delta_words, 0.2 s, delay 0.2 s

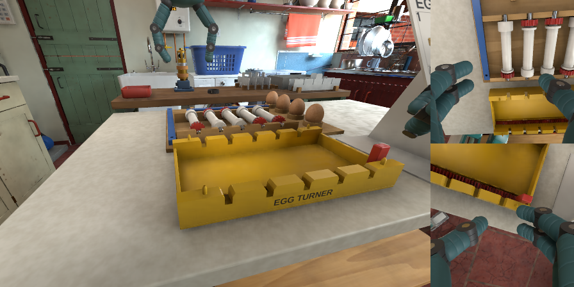R 214 48 173, -9 92 39, 81 -16 57, 32, tips 0 -25 145, 12 24 147, -12 24 146. L -64 -11 434, 0 100 0, 99 0 13, 74, tips 0 50 146, 12 -41 147, -12 -41 147. Base. Head 22 25. Camera 171, 0 42 91, 100 0 0

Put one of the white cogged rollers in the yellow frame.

R right 0 open 1t500500500i500500499m500500500 L right 11 down 78 away 7 ccw 5 close 29t500485500i500515500m500515500 B500500500
